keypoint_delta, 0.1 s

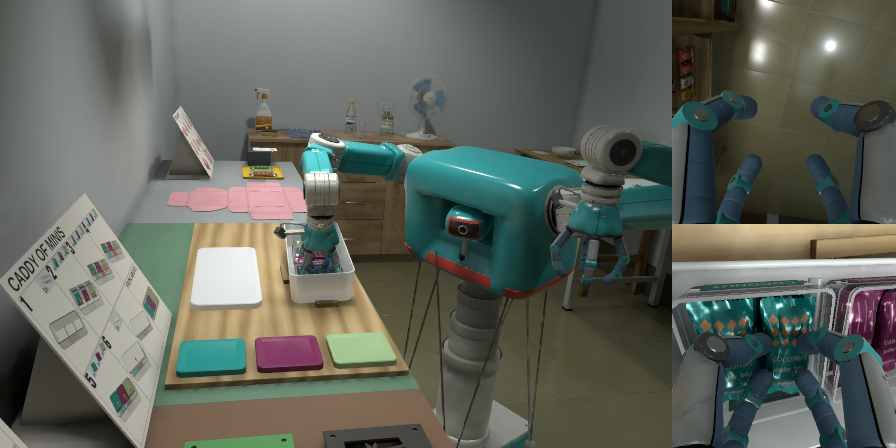R -14 475 1177, 1 95 30, 61 -25 75, 30, tips 0 -22 123, 22 0 123, 0 21 123, -21 0 123. L 441 334 864, 0 100 0, 36 0 93, 57, tips 0 35 123, 35 0 123, 0 -35 123, -35 0 123. Base. Camera 1323, 2 30 95, 100 -5 0

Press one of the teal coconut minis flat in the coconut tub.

R500500501502498503497500497t500500500i500500500m500500500r499500500 L500500500498500496502500504t500499500i500500500m500500501r500500500 B500500500
